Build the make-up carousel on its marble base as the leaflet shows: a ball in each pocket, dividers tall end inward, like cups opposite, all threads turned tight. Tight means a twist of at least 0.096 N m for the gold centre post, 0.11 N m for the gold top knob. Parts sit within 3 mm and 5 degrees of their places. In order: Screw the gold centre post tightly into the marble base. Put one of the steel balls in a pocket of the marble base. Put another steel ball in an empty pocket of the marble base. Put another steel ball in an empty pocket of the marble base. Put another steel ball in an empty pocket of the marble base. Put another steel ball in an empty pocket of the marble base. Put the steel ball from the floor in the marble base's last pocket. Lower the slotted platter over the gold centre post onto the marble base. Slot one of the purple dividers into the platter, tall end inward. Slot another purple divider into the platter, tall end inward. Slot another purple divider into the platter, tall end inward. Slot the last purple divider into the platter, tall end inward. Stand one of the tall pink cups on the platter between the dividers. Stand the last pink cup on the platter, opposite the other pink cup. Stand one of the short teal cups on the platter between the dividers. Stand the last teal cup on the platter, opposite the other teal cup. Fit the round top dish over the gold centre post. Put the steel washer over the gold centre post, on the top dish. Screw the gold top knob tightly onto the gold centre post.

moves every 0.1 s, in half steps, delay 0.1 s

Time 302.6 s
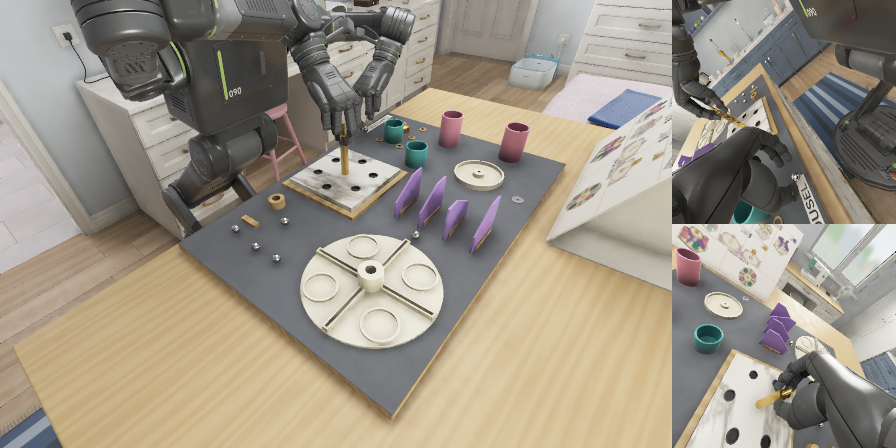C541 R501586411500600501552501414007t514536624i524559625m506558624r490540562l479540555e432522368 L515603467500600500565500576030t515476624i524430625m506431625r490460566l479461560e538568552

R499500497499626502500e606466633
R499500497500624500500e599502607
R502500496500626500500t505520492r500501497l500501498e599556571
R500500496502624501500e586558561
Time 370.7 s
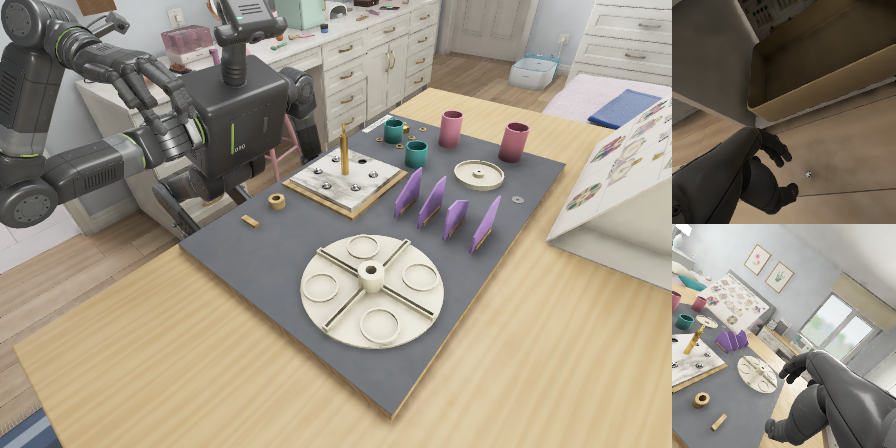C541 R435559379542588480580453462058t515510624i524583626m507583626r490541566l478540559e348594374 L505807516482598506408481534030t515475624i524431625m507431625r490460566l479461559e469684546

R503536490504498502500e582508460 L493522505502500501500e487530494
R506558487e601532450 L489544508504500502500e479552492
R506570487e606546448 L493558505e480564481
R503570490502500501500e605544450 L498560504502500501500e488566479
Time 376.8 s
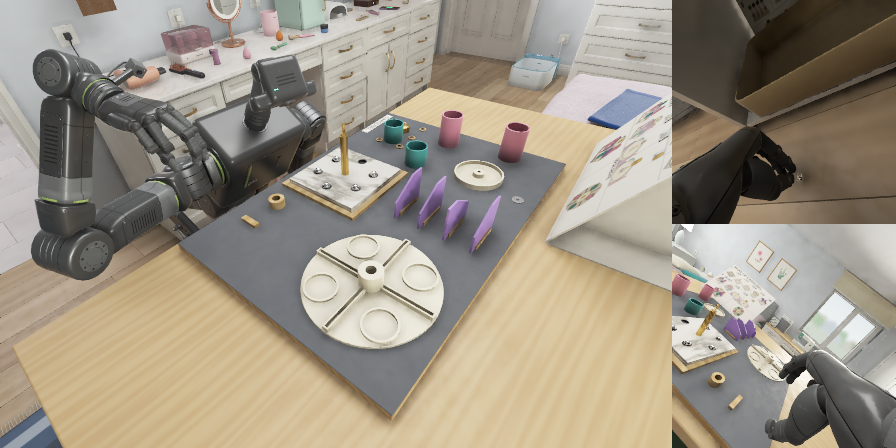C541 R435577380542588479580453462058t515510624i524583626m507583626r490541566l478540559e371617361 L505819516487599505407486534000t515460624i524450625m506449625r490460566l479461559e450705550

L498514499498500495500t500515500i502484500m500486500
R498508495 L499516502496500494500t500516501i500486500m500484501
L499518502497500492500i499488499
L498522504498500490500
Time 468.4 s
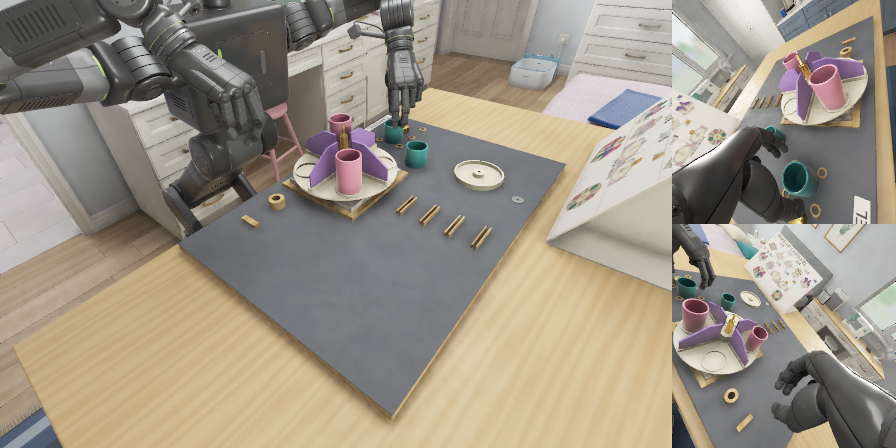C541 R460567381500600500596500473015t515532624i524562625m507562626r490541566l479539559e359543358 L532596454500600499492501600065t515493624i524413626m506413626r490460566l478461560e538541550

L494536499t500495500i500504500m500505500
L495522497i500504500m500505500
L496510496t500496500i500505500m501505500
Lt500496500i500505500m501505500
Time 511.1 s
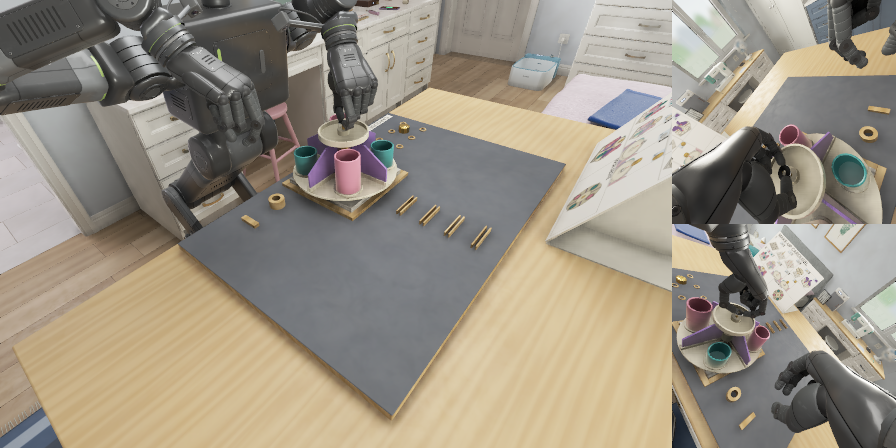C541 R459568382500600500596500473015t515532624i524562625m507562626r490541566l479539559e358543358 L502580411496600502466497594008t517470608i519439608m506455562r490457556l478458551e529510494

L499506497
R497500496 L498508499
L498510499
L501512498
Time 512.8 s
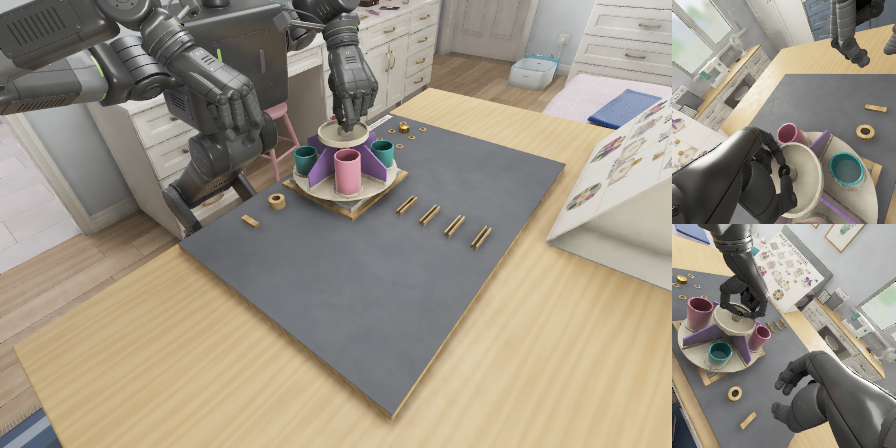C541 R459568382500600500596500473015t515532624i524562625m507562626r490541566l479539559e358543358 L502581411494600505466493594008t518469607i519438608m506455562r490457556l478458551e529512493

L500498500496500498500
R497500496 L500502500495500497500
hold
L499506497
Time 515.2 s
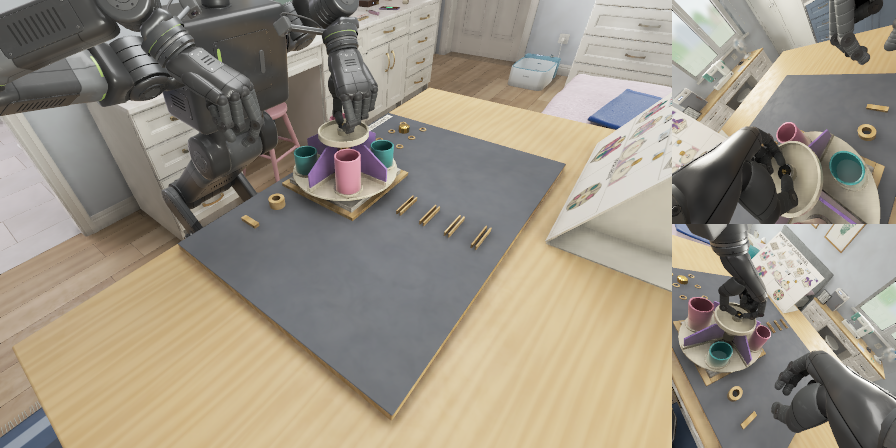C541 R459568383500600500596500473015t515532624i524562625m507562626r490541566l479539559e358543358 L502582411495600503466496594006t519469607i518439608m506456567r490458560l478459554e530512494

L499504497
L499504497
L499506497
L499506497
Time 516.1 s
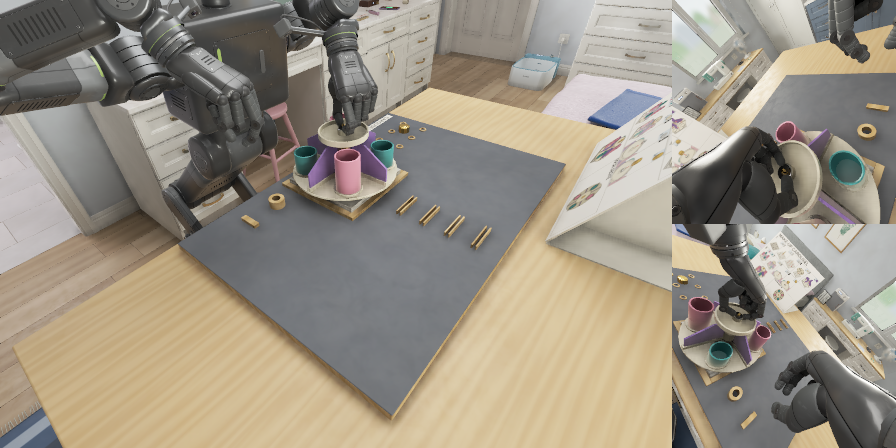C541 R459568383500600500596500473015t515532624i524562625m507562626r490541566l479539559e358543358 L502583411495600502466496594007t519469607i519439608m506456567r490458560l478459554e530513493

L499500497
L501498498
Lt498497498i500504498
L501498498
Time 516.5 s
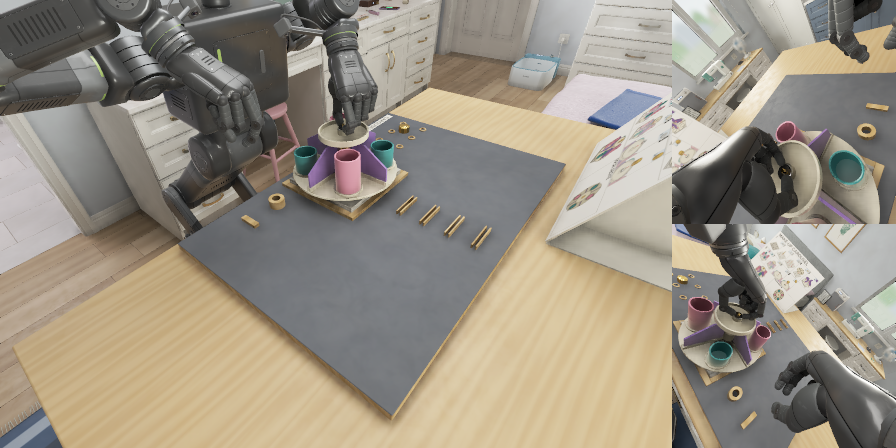C541 R459568383500600500596500473015t515532624i524562625m507562626r490541566l479539559e358543358 L502583411495600503466496594007t519469607i518439608m506456567r490458560l478459554e530513493

L502498496
hold
L500502496t499496497i501506497r500500499l501500499
L500504496m500500499
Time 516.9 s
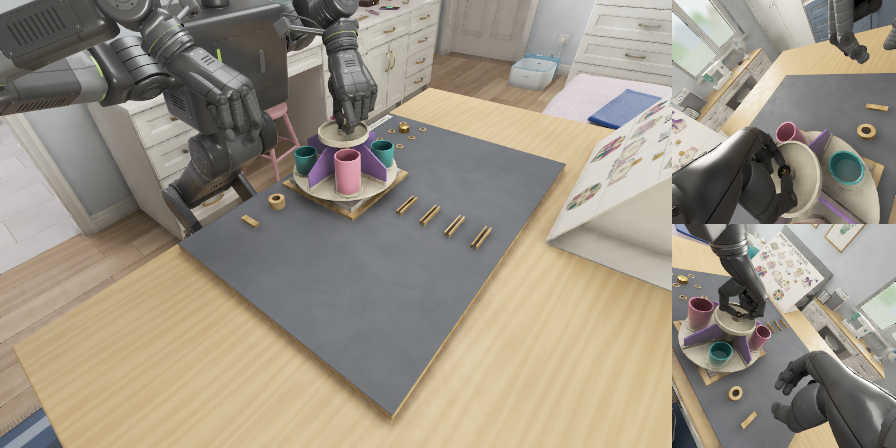C541 R459568383500600500596500473015t515532624i524562625m507562626r490541566l479539559e358543358 L502582411495600503466496594006t518469607i518439608m506456567r490458560l478459554e530513493

L500506496t499495497i501507497m500500498r500499498l501500498
L500508496
Lm500500497r500499498l500499498
L501508498t500497498i501505498m500500499r500500499l500500499
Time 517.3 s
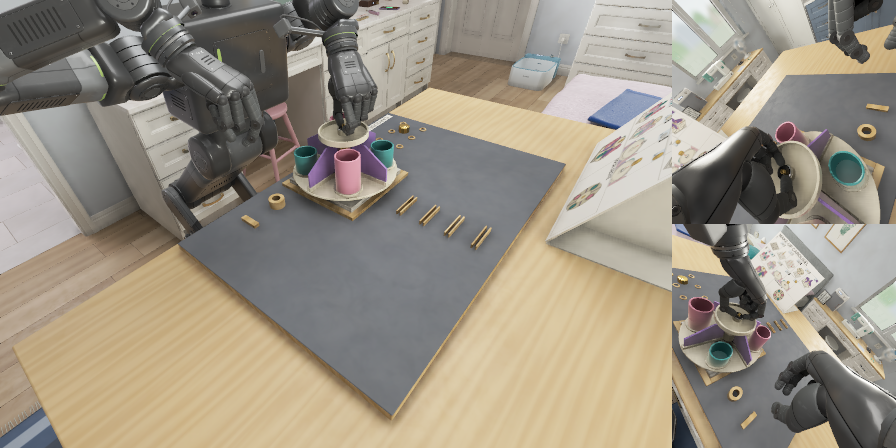C541 R459568383500600500596500473015t515532624i524562625m507562626r490541566l479539559e358543358 L501583411495600502466496594007t517469607i518439608m506456565r490457558l479459552e530513493

hold
L499506497m500500502r500501502l500501502
hold
hold
L501504498m500500502
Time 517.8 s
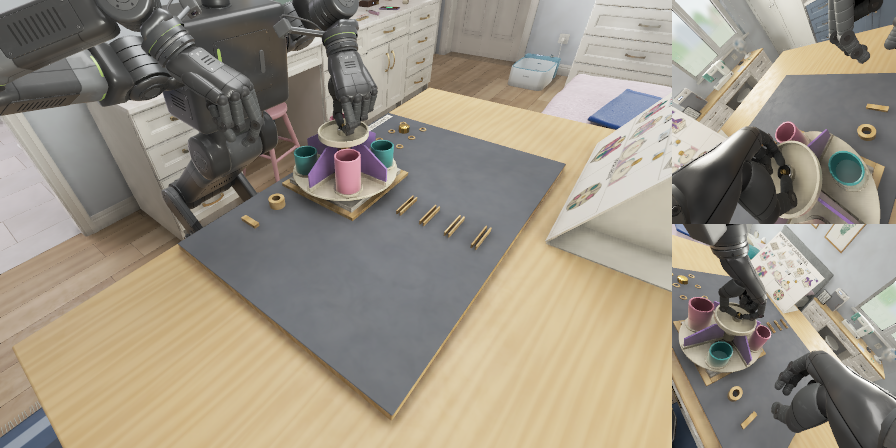C541 R459568383500600500596500473015t515532624i524562625m507562626r490541566l479539559e358543358 L502583411495600502466496594007t518469607i518439608m506456565r490458558l478459553e530513493

L500502496
hold
L500500496
L500498496
L497500496
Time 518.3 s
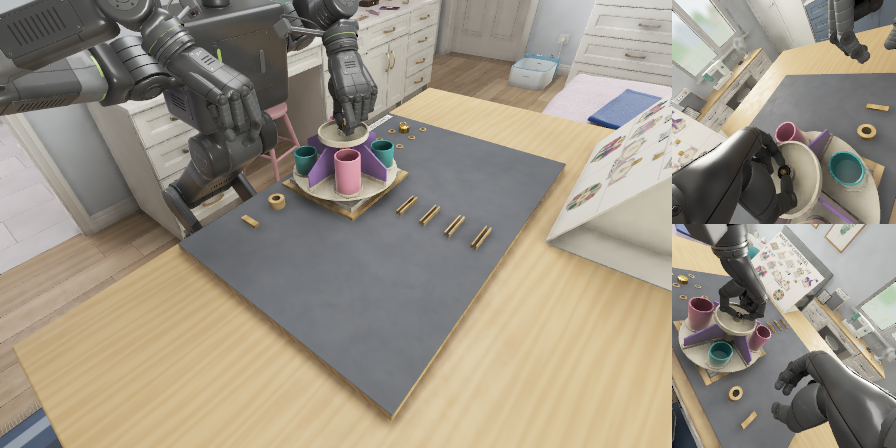C541 R459568383500600500596500473015t515532624i524562625m507562626r490541566l479539559e358543358 L502583411495600503466496594007t518469607i518439608m506456567r490458559l478459553e530513493

L497502496
L499504497
L499506497
L499506497
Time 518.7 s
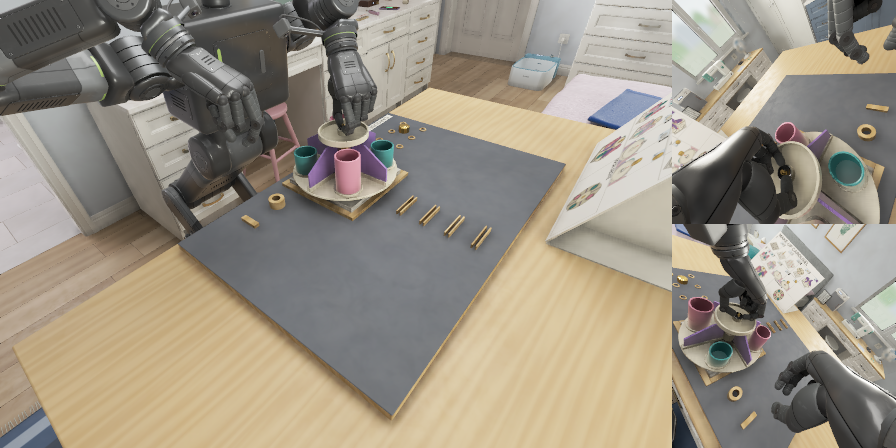C541 R459568383500600500596500473015t515532624i524562625m507562626r490541566l479539559e358543358 L501583411495600503466496594007t518469607i518439608m506456567r490458559l478459553e530513493

L499508497
L499506497
L498504499
L499502502
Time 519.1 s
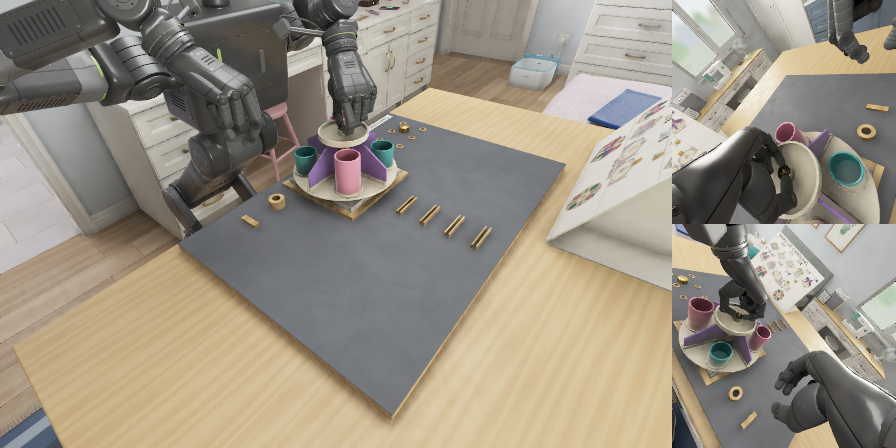C541 R459568383500600500596500473015t515532624i524562625m507562626r490541566l479539559e358543358 L501583411495600502466496594007t518469607i518439608m506456567r490458559l478459553e530513493

hold
L500500500
L500500500
L499500502
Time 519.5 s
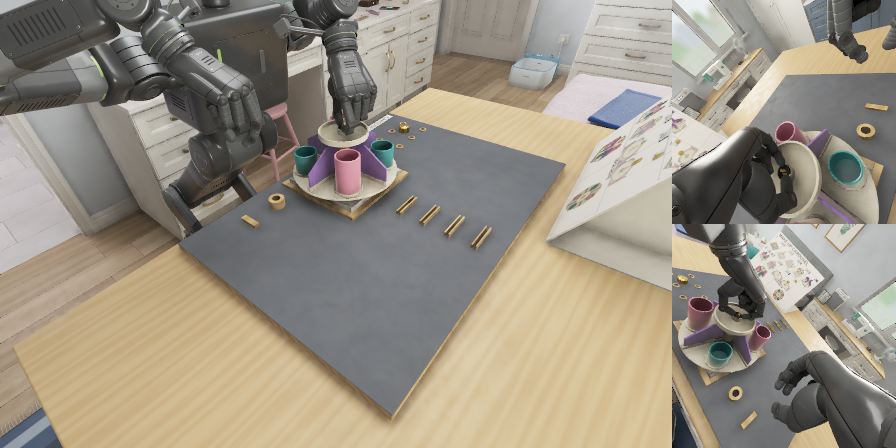C541 R459568383500600500596500473015t515532624i524562625m507562626r490541566l479539559e358543358 L501583411495600503466496594007t518469607i518439608m506456567r490458559l478459553e530513493

L502498501
L502498496
L502500496t499498498r500500501l501500501
hold
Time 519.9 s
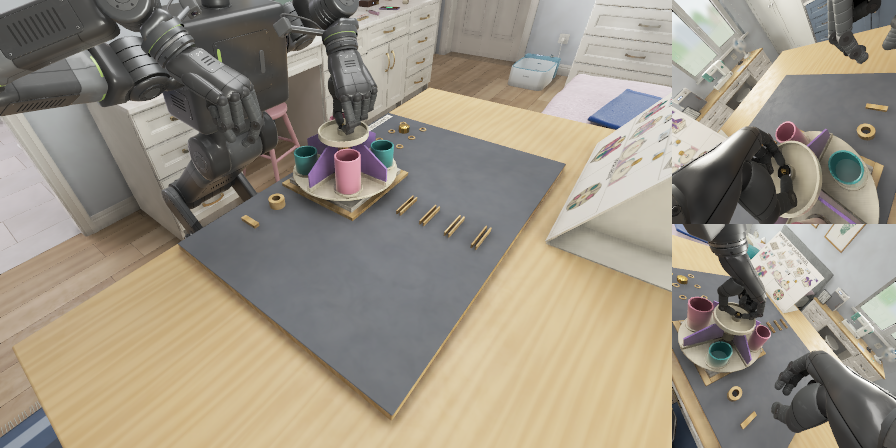C541 R459568382500600500596500473015t515532624i524562625m507562626r490541566l479539559e358543358 L501582411495600503466496594007t518469607i518439608m506456567r490458559l478459553e530513494

L499506497
hold
L499508497
L501508498
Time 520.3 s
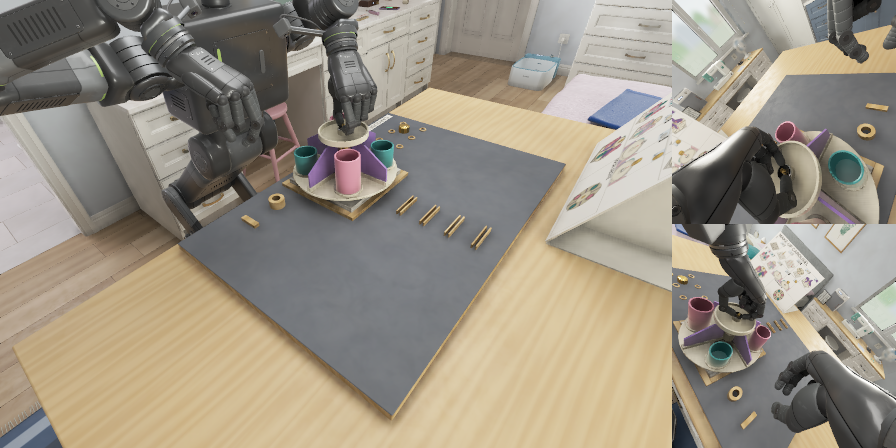C541 R459568383500600500596500473015t515532624i524562625m507562626r490541566l479539559e358543358 L501583411495600502466496594007t517469607i518439608m506456567r490458560l479460554e530513493

L502506501
L504504500
L503502499
L499504497
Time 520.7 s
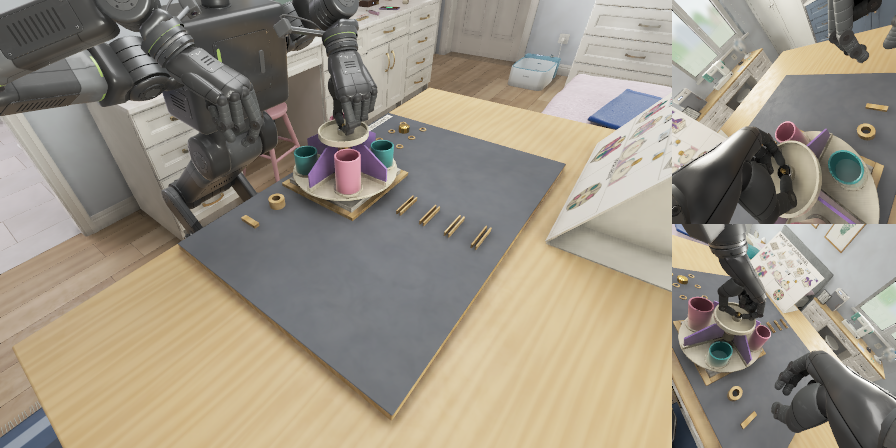C541 R458568382500600500596500473015t515532624i524562625m507562626r490541566l479539559e358543358 L501583411495600502466496594007t517469607i518439608m506456567r490458560l479460554e531513494

hold
L500506496
hold
L501506498
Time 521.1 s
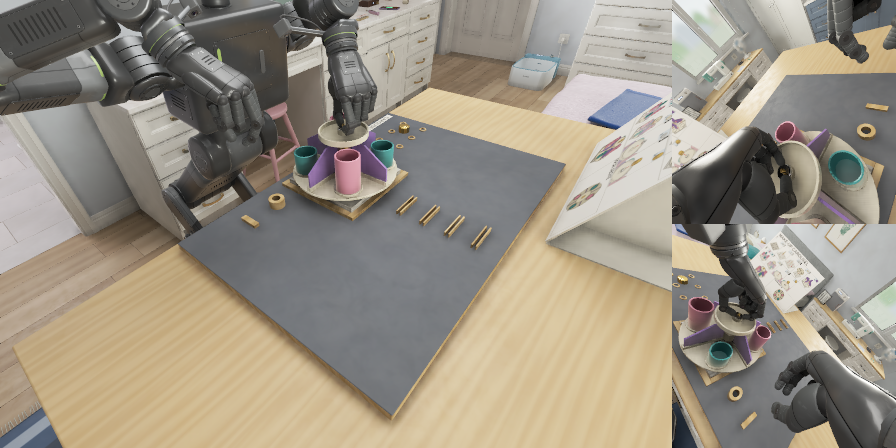C541 R459568383500600500596500473015t515532624i524562625m507562626r490541566l479539559e358543358 L501583411495600502466496594007t517469607i518439608m506456567r490458560l479460554e531513493

L504504497
L506504496
L508502497
L507500495
L503502495
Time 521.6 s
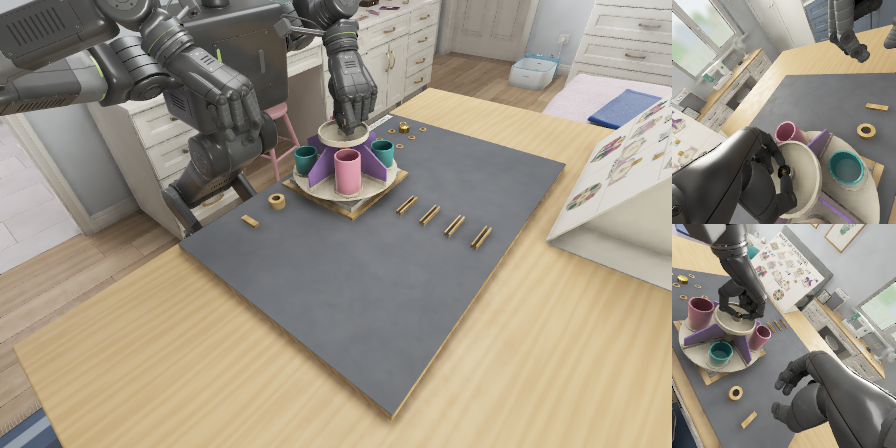C541 R458568383500600500596500473015t515532624i524562625m507562626r490541566l479539559e358543358 L502583411495600503467496594007t517469607i518439608m506456567r490458560l479460554e531513493

Lt499496497
L500504496m500500499r500500499l500500499
L500506496
Lt500494496i501506497m500500497r500499497l500499498
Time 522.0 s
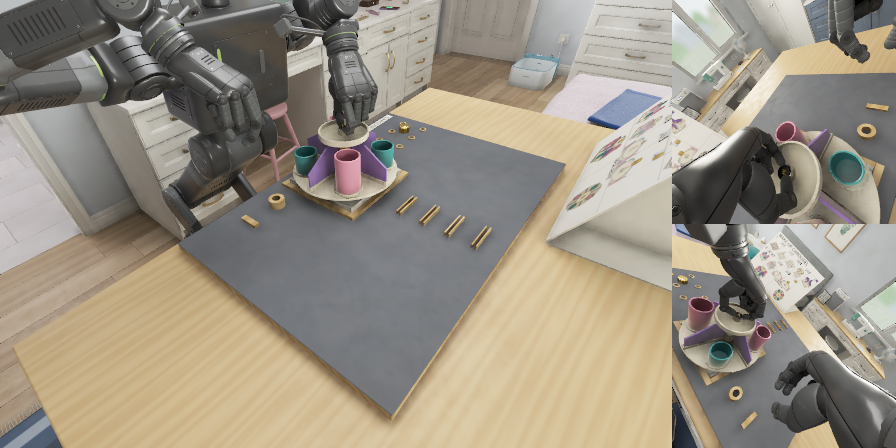C541 R459568383500600500596500473015t515532624i524562625m507562626r490541566l479539559e358543358 L502583411495600503466496594007t517469607i518439608m506456567r490458560l479460554e531513493

L502506496
L505506494
L503502495
L500502496
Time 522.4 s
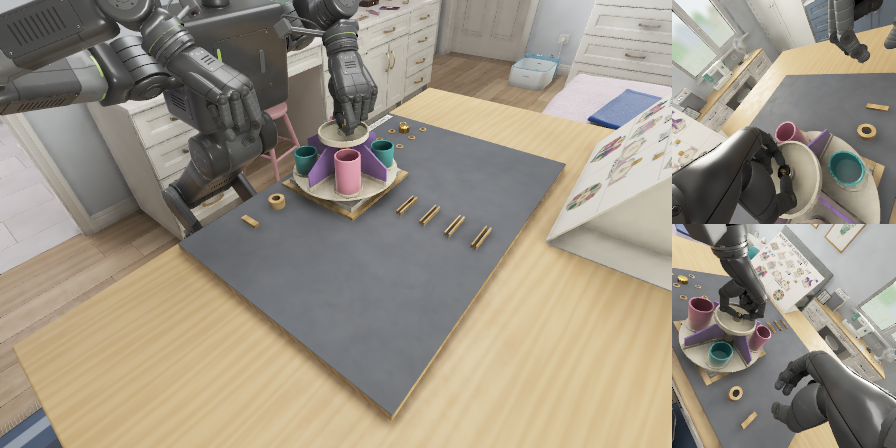C541 R459568383500600500596500473015t515532624i524562625m507562626r490541566l479539559e358543358 L502583411495600502466496594007t517469607i518439608m506456564r490457557l478459552e531514493

L498504495m500499499r499500499l500500499
hold
L500506496
hold
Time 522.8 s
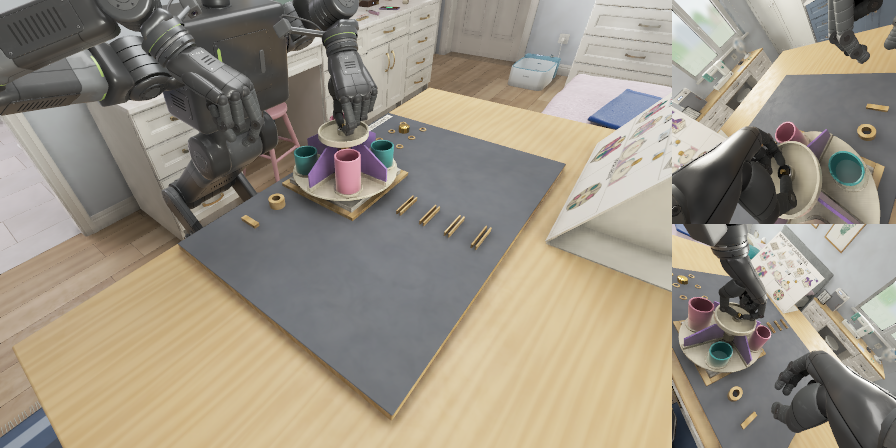C541 R459568383500600500596500473015t515532624i524562625m507562626r490541566l479539559e358543358 L501583411495600502466496594007t517469607i518439608m506455563r490457557l478459551e531513493

L500504496
L499502493
hold
L500504496
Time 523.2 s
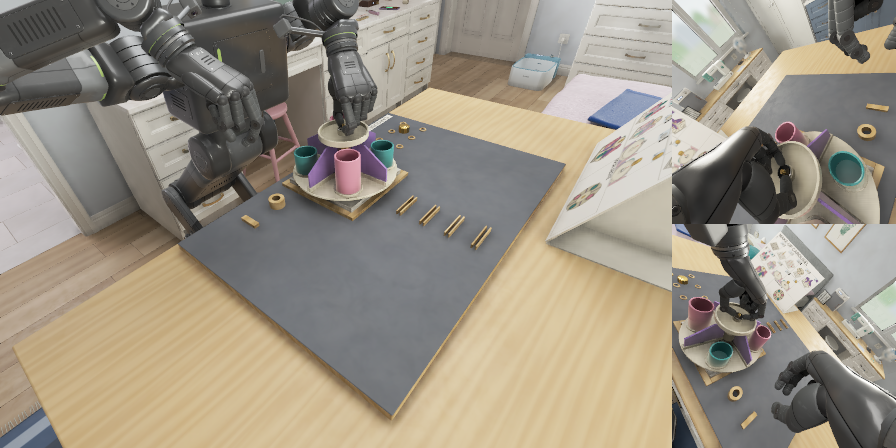C541 R459568383500600500596500473015t515532624i524562625m507562626r490541566l479539559e358543358 L501583411495600503466496594007t517469607i518439608m506455563r489457556l478459551e531514493

L499506497
hold
L500506496
L499504493
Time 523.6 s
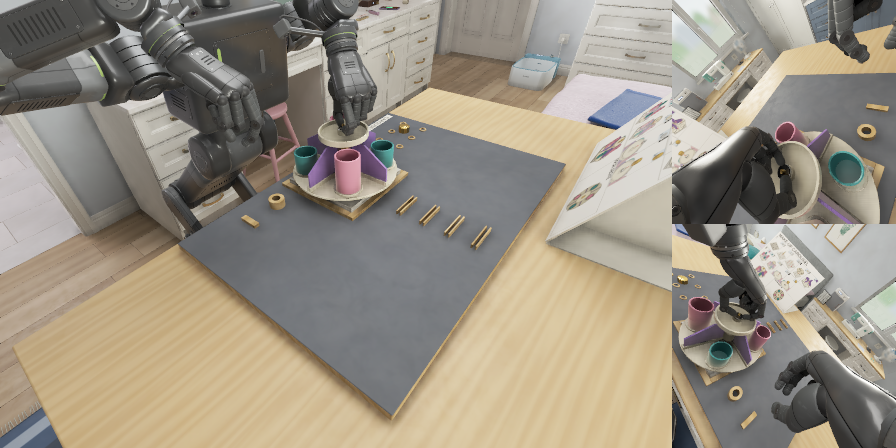C541 R459568383500600500596500473015t515532624i524562625m507562626r490541566l479539559e358543358 L501583411495600502466496594007t517469607i518439608m506455563r489457556l478459551e531514493

L497502496
hold
L499504497
L499506497
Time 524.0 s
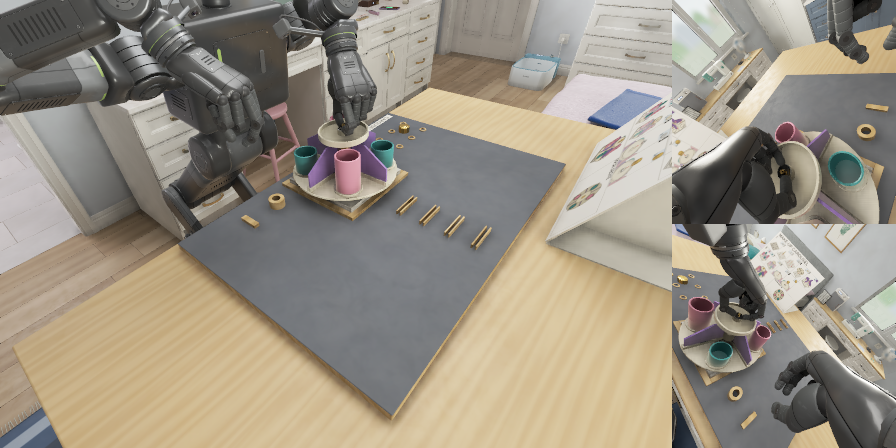C541 R459568383500600500596500473015t515532624i524562625m507562626r490541566l479539559e358543358 L501583411495600502466496594007t517469607i518439608m506455563r489457556l478459551e531514493

hold
hold
L497504496
L497502496
hold
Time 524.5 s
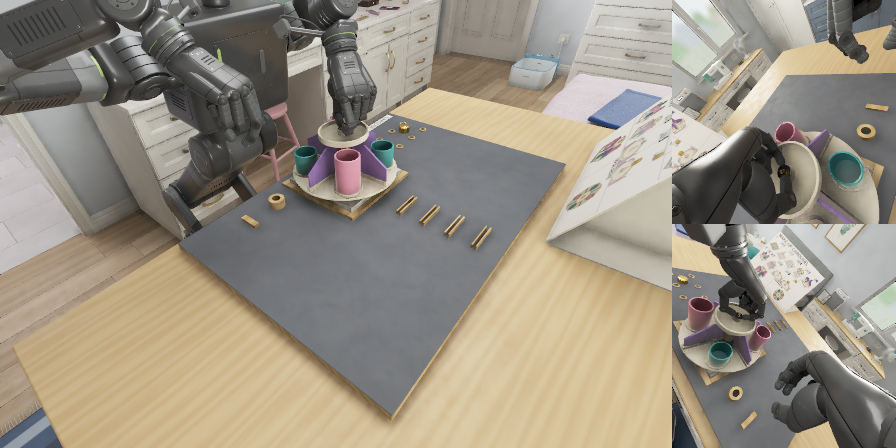C541 R459568383500600500596500473015t515532624i524562625m507562626r490541566l479539559e358543358 L501583411495600502466496594007t517469607i518439608m506455563r489457556l478459551e531514493

L496498498
L496500498
L496498498
L498498499
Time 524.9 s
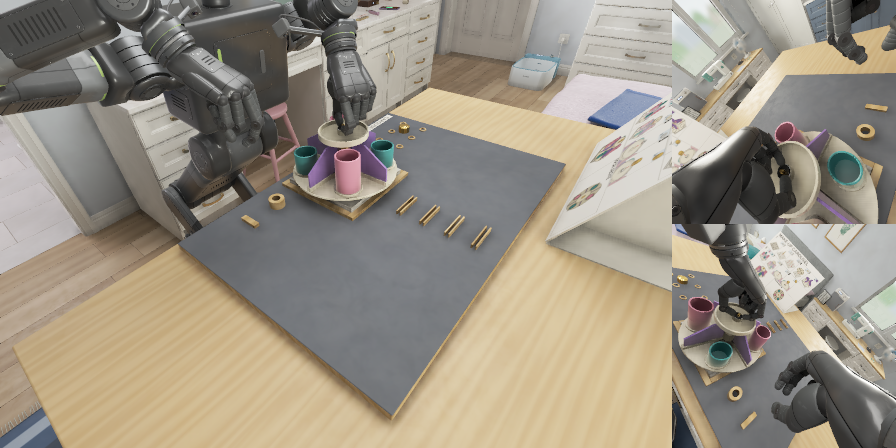C541 R459568383500600500596500473015t515532624i524562625m507562626r490541566l479539559e358543358 L501583411495600503466496594007t517469607i518439608m506455563r489457556l478459551e530513493

hold
L497502496
L497504496
L497506496
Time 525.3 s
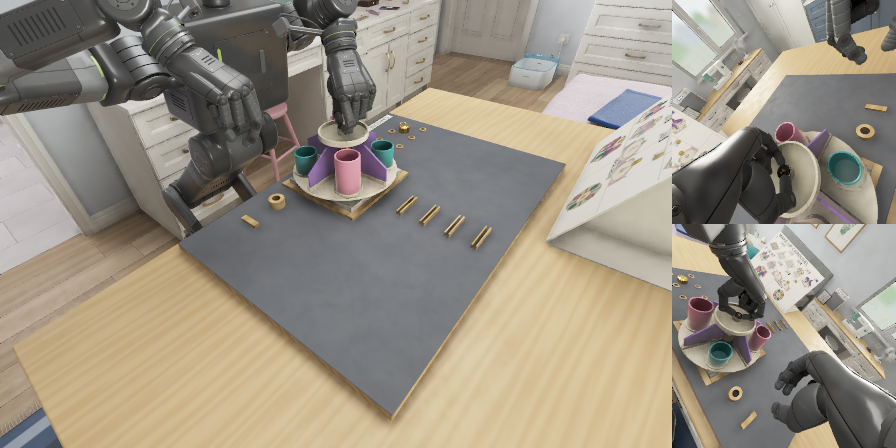C541 R459568383500600500596500473015t515532624i524562625m507562626r490541566l479539559e358543358 L501582411495600503466496594007t516469607i518439608m506455563r489457556l478459551e531513493

L499506497
L499506497
L498506499
hold
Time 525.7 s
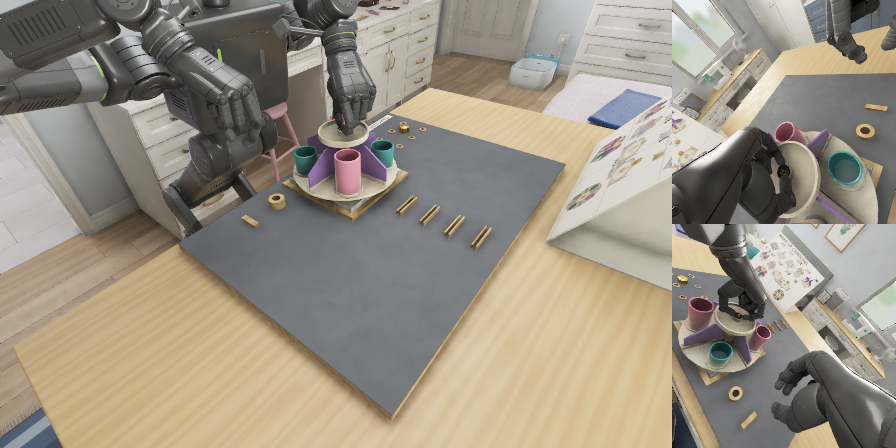C541 R459568383500600500596500473015t515532624i524562625m507562626r490541566l479539559e358543358 L501583411495600502466496594007t516469607i518439608m506455563r489457556l478459551e531514493

L499502502t502495497r500499499
L501502503
L501502503
L501500503t501498498i500505498m500501501r500501501
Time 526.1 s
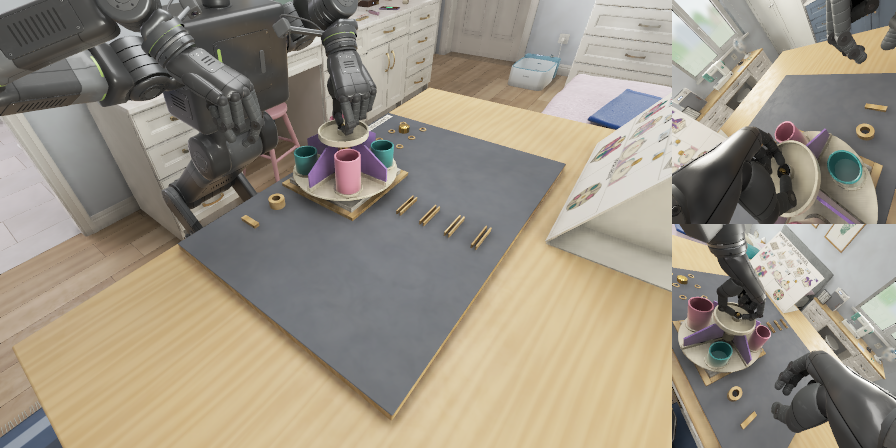C541 R459569382500600500596500473015t515532624i524562625m507562626r490541566l479539559e358543358 L501583412495600502466496594007t517468606i518438608m506455563r490457556l478459551e531514493

L500500500m500501502r500501502l501500502
L499502497
L499504497m500500502r500501502l501501502
L499506497
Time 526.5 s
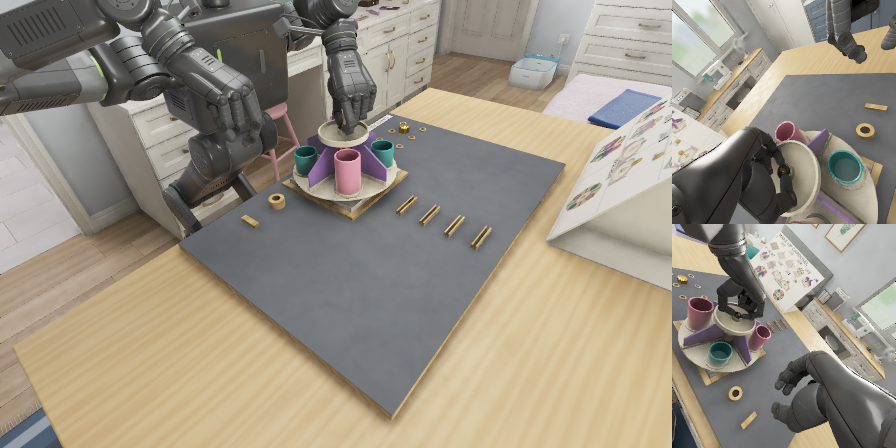C541 R459568383500600500596500473015t515532624i524562625m507562626r490541566l479539559e358543358 L501583412495600503466496594006t518468606i518438608m506456565r490458558l479459553e531514493

hold
L500506500
L501506503
L504502502
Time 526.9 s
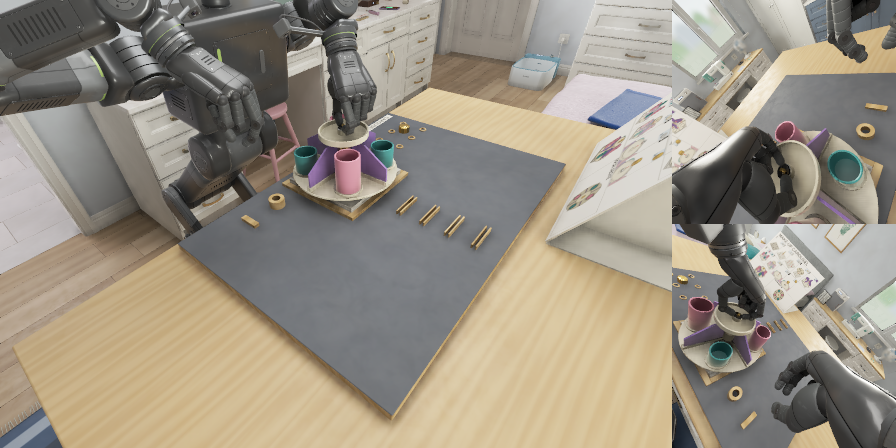C541 R459568383500600500596500473015t515532624i524562625m507562626r490541566l479539559e358543358 L501583412495600502466496594007t518469606i518438608m506455566r490459559l479460553e531514493

L503502499
L501504498
hold
L499506497
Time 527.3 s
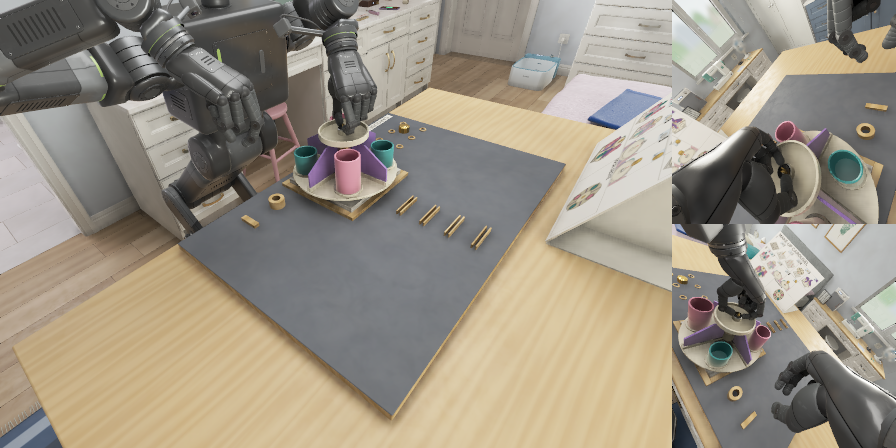C541 R459568383500600500596500473015t515532624i524562625m507562626r490541566l479539559e358543358 L501583412495600502466496594007t518469606i518438608m506455566r490459559l479460553e531514494

hold
L501506498
L504504500
L506504501
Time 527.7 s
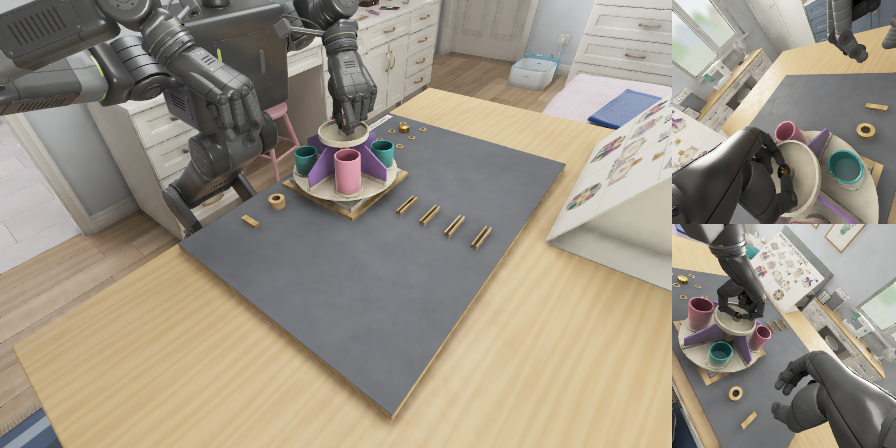C541 R459568383500600500596500473015t515532624i524562625m507562626r490541566l479539559e358543358 L501583412495600502466496594007t518469606i518438607m506455566r490459559l479460553e531514493

L507502499
L507500499
L504502497
hold
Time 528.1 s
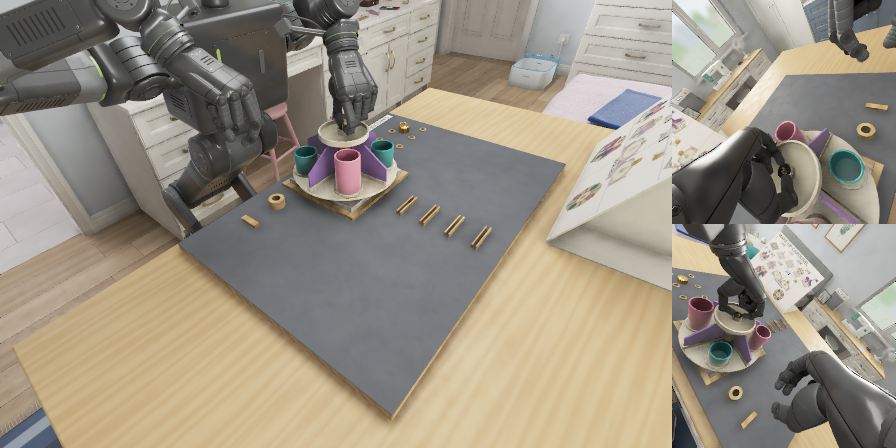C541 R458568383500600500596500473015t515532624i524562625m507562626r490541566l479539559e358543358 L502583412495600503467496594007t519469606i518438608m506455566r490459559l479460553e531514494

L499504497
L499506497
hold
L504506497
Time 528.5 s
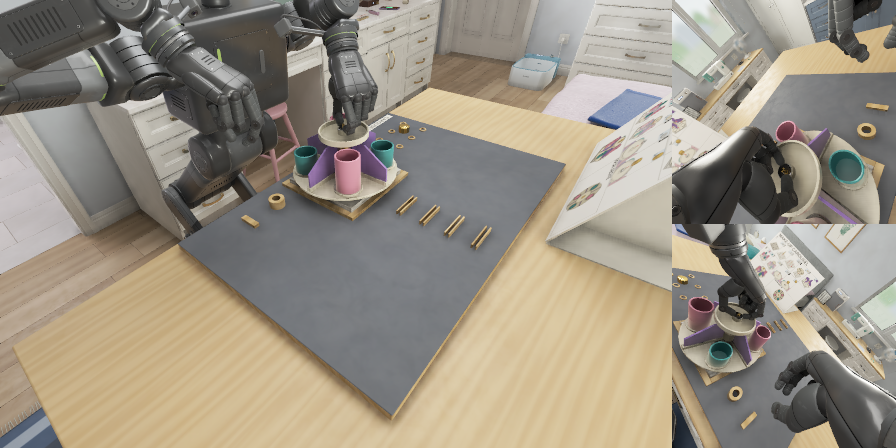C541 R459568383500600500596500473015t515532624i524562625m507562626r490541566l479539559e358543358 L502583412495600502466496594007t519469606i518438608m506455566r490459559l479460553e531514494

L506504496
L506502496
L502502496
L499504497
